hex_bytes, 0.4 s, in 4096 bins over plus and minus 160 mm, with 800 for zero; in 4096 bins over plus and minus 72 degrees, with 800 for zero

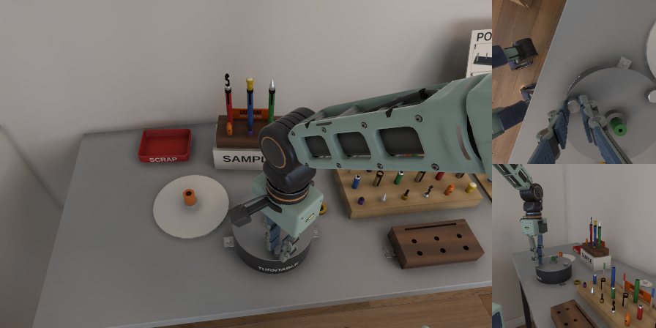R 52 604 318, -1 100 0, -70 0 72, 19. Base. Camera 695, -1 76 65, 100 2 0

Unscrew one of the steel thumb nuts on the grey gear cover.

80080180980C7F83ADE45800800800
